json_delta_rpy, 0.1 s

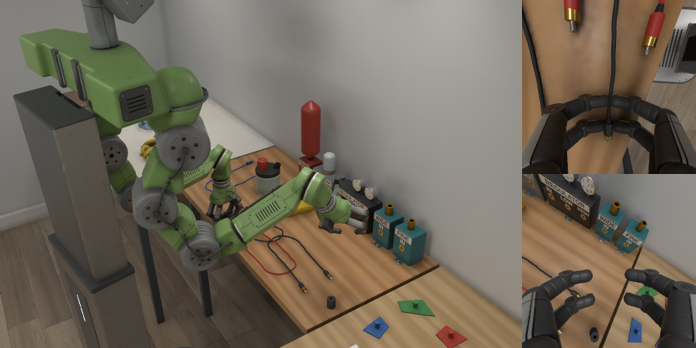R 496 -334 188, 62 -4 -79, 32 -90 29, 40, tips 18 -28 131, 18 28 131, -18 28 131, -18 -28 131. L 406 157 -2, 0 0 -100, -100 -3 0, 0, tips 18 8 131, 18 -7 131, -18 -13 130, -18 12 130. Base. Camera -417 -1100 1061, 53 68 -51, 77 -64 -5

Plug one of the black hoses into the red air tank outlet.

{"left": {"position": {"x": 0.1, "y": -0.3, "z": 1.3}, "thumb": {"thumb_x": 0.0, "thumb_y": -3.3, "thumb_z": -4.8}, "index": {"index_x": 0.0, "index_y": 4.5, "index_z": -7.8}, "middle": {"middle_x": 0.0, "middle_y": 4.7, "middle_z": -6.8}, "ring": {"ring_x": 0.0, "ring_y": -4.9, "ring_z": -6.7}}}
